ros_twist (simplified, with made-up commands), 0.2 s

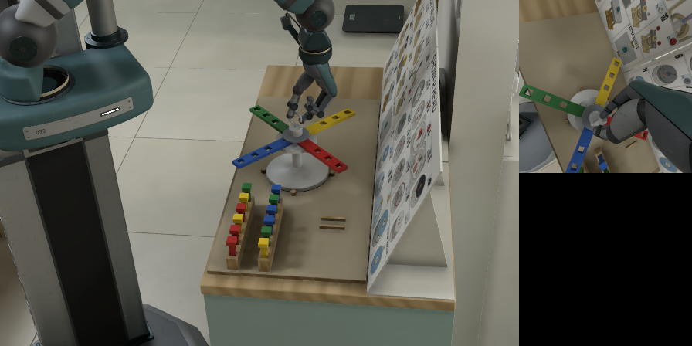R 192 480 158, -10 -60 -79, 12 78 -61, 7, tips 14 31 125, 16 62 126, 7 44 74. Base. Camera 1473 -173 1061, -74 32 -59, 44 90 -6

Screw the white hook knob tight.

twist: {linear: {x: 0.007, y: -0.008, z: -0.001}, angular: {x: 0.02, y: -0.02, z: -2.16}}
gripper: {position: 0.003}
thumb: {thumb_x: 0.000, thumb_y: 0.006, thumb_z: 0.003}
index: {index_x: 0.000, index_y: 0.000, index_z: 0.000}
middle: {middle_x: 0.000, middle_y: 0.000, middle_z: 0.000}
cmd_vel: {linear: {x: 0.000, y: 0.000}, angular: {z: 0.00}}
